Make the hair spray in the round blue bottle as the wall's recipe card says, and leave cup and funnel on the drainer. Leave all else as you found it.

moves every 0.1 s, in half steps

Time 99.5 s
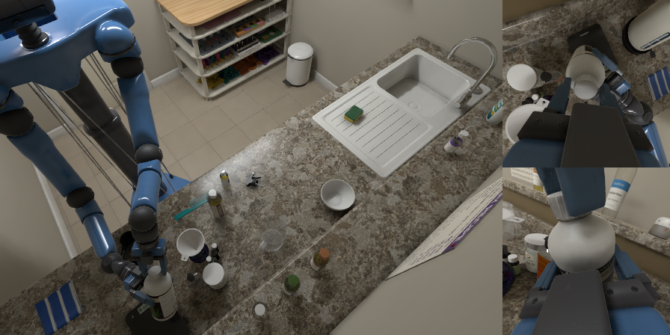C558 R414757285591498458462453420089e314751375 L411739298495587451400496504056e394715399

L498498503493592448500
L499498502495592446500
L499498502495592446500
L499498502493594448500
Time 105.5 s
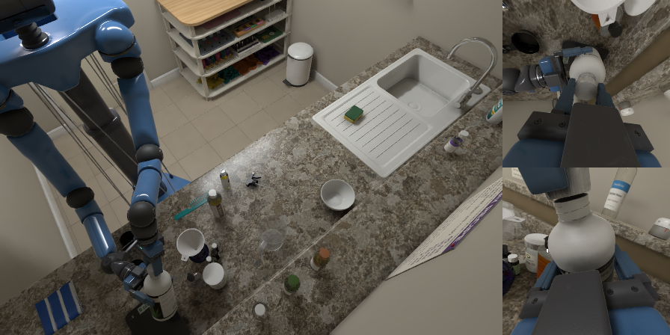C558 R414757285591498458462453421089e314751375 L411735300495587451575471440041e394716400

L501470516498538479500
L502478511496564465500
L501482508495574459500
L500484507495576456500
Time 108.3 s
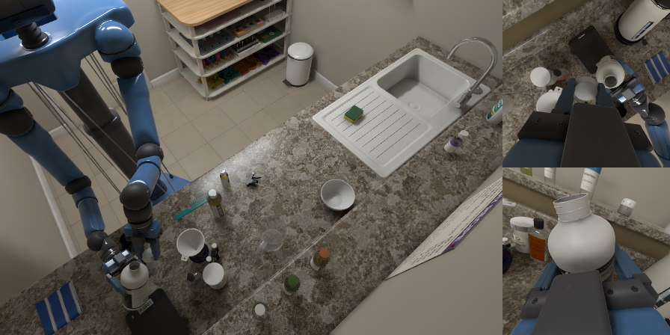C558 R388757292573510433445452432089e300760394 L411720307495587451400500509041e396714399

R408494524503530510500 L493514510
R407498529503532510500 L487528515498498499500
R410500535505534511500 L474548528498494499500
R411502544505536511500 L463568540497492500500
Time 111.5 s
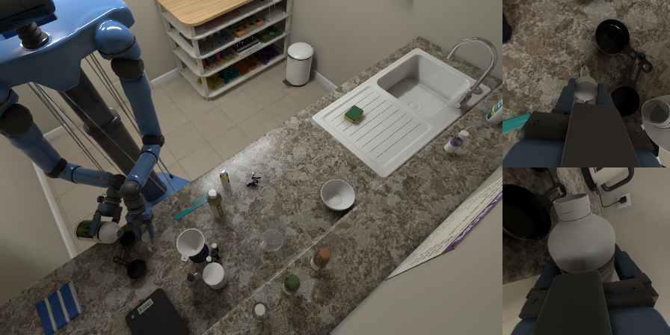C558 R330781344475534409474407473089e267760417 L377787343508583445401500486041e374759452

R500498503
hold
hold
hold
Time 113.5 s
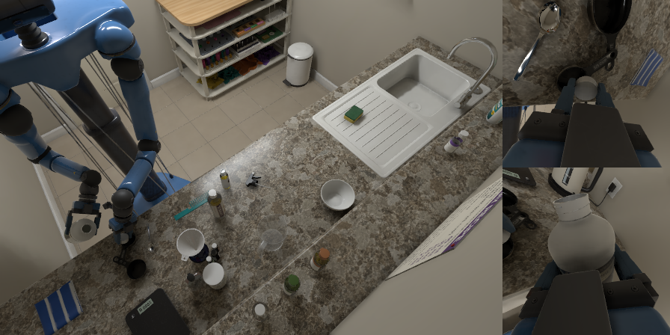C558 R314770341490535407428433483089e248751431 L352785340471587461444451434041e373755441

R500498500500500500500 L490526500503492510500
L498530503
L504520508
L508508513
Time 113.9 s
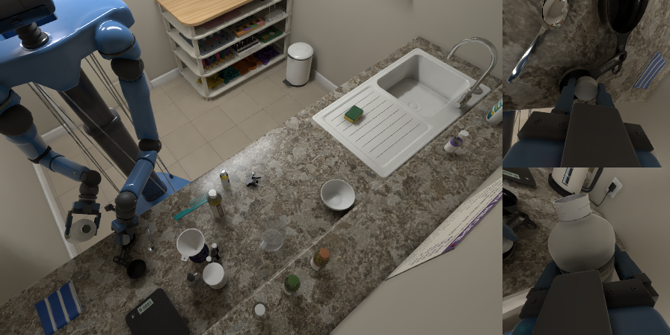C558 R314770341491535407427433482089e248751431 L352790341469587461447450432041e373756442

L509502519
L509500522
L512500521
L512500521
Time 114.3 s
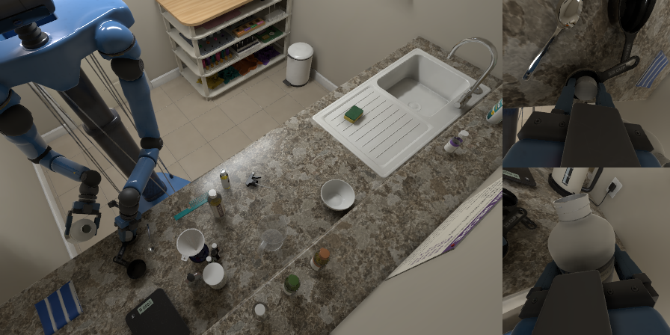C558 R314770341491535407428433482089e248751431 L354791346469587461446450432041e373757446

L510500520
L509498519
L507500515
L506500509
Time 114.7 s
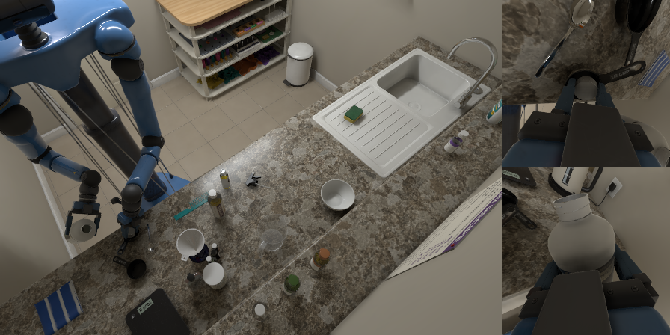C558 R314770341491535407428433482089e248751431 L356790349469587461447450432041e374759450

L504500505
hold
L502492504
L504480508
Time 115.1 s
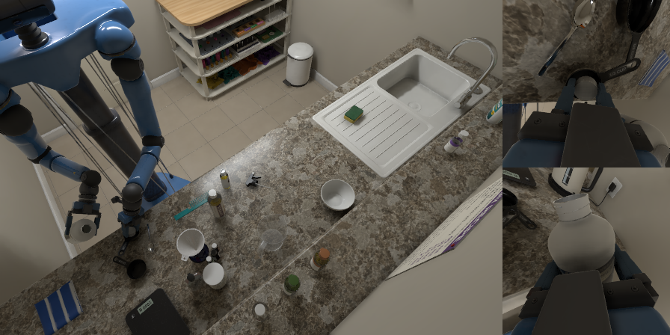C558 R314770341491535407428433482089e248751431 L357789350469587461446450432041e374759450

R500496503 L507466510
L511458513
L509462512
L505474506
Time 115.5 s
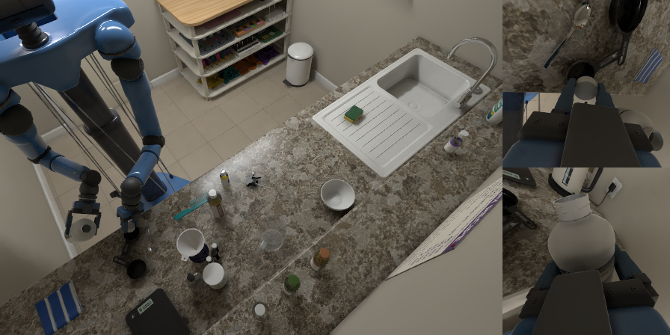C558 R314770341491535407427433482089e248751431 L358781352469587461446450432041e375759450

L503488502
hold
hold
L499498502
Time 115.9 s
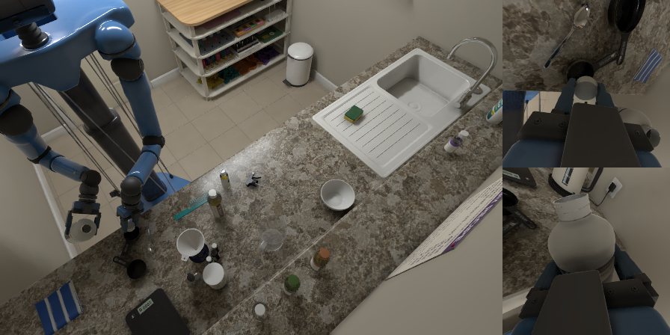C558 R314770341491535407428433482089e248751431 L359781352469587461446450432041e375759450

hold
hold
R500498500
hold
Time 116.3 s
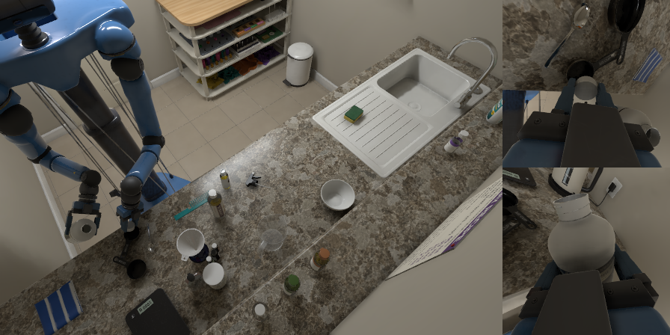C558 R314770341491535407428433482089e248751431 L359780352469587461446450432041e375759450

hold
R502498501
hold
hold
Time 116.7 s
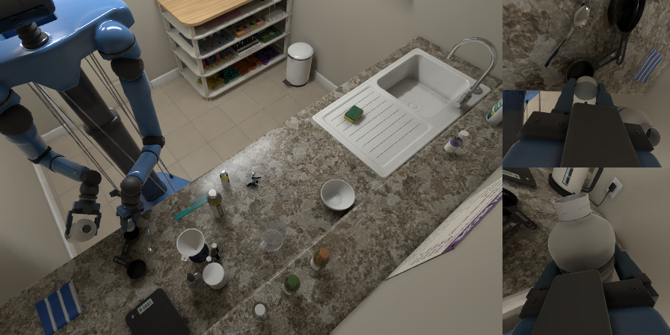C558 R315770341491535407428433482089e248751431 L359780352469587461446450432041e375759450

L496506495
L491514488
L486524482
L484532478
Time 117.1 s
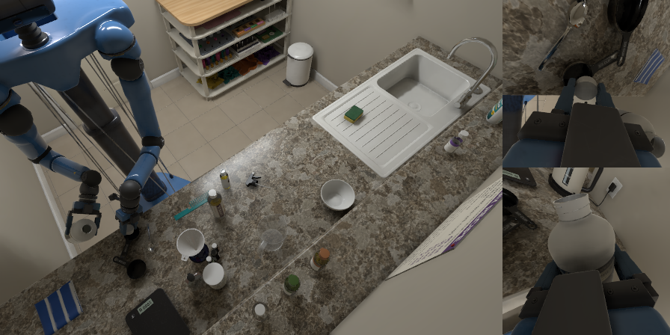C558 R315770341491535407428433482089e248751431 L356785349469587461446450432041e374758449

L487536483
L495532496
L503520510
L506508519
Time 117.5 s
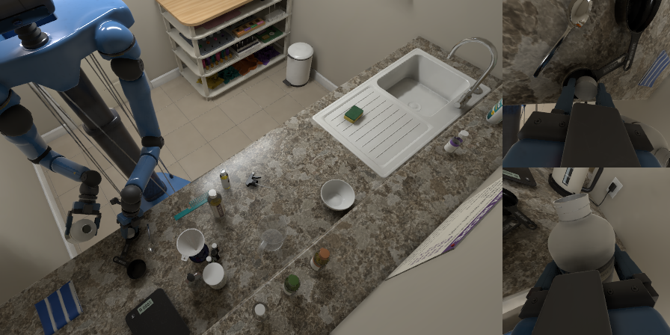C558 R315770341491535407427433482089e248751431 L356791349469587461446450432041e374758449

L506500522
L507500520
L505500516
L505498511
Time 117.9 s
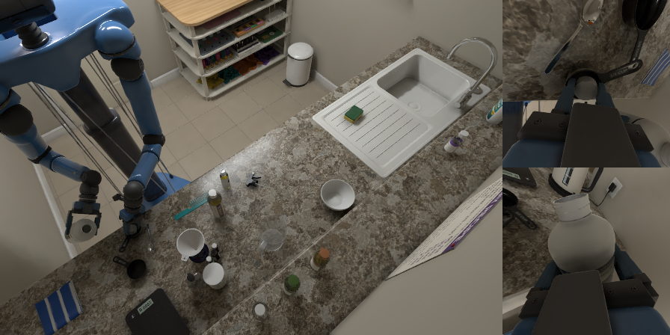C558 R315770341491535407428433482089e248751431 L357791353469587461446450432041e374759453

hold
hold
L502492504
L505480506
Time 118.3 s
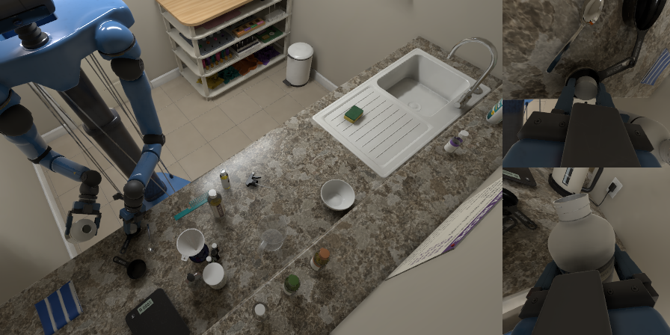C558 R315770341491535407428433482089e248751431 L357789354469587461446450432041e374760454

L507466510
L509458512
L508464509
L505474506
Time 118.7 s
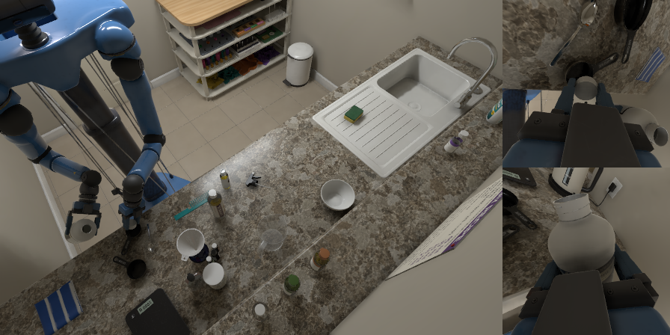C558 R315770341491535407428433482089e248751431 L359782356469587461446450432041e375760453

L502486504
hold
hold
hold
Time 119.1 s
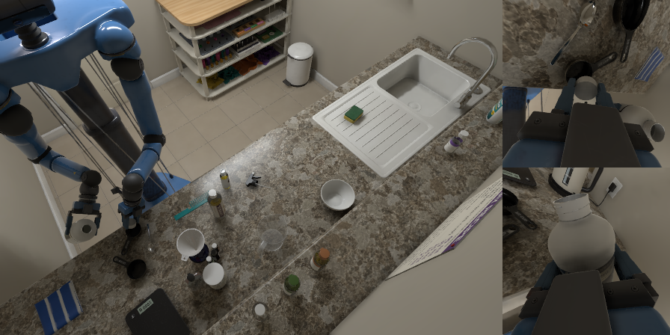C558 R315770341491535407428433482089e248751431 L359781356469587461446450432041e375759453

hold
hold
L502500501
L503500500
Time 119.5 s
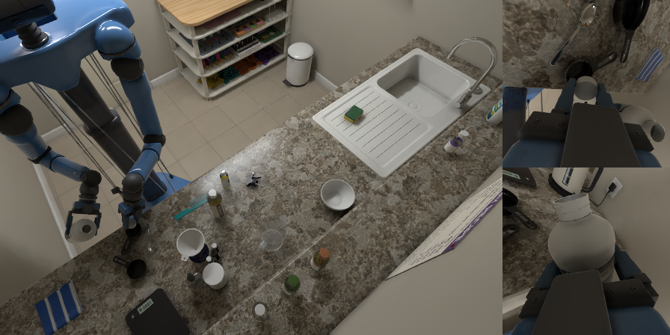C558 R315770341491535407428433482089e248751431 L360781356469587461446450432041e375759453

hold
hold
hold
R514498501497492500500 L506496502498502493500
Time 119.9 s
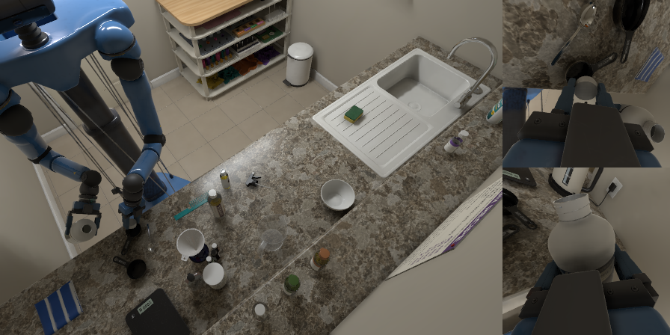C558 R315770341491535407428433482089e248751431 L360781356470587461446450432041e375759453

R534496500493484500500 L512494504496506485500
R558496503489474502500 L522490507496512475500
R578494502486464502500 L532488506493514465500
R582496503485462504500 L538492506491516458500
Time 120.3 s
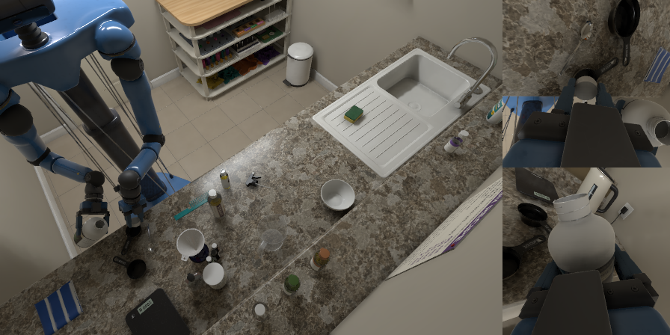C558 R329770341513526404433431473089e248751429 L366779357485590459430461440041e374759453

R574498504484464505500 L540498507492516457500
R558502503485468511500 L540508507492516457500
R542506501487474518500 L541520505492516457500
R521510498488480523500 L538528506492516457500
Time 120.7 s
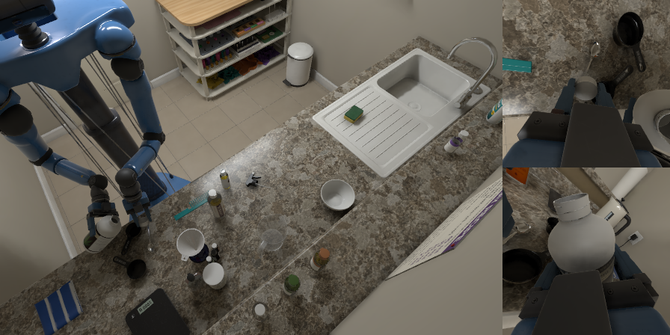C558 R341771341532518407446423466089e250752429 L375782358509588454414484451041e373761458

R506514495487486528500 L535532506492516460500
R493516492486490532500 L526526505492512470500
R489518492487492535500 L518516503494508481500
R488522493486494537500
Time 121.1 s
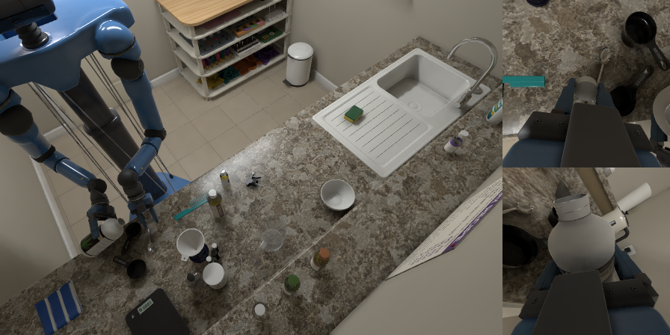C558 R340776339535517408470409471089e251752433 L380787358523583449409500459041e373762464

R490522493487494535500 L502502501500500497500
R492518494490496527500
R495512496494498518500
R498506499496500509500
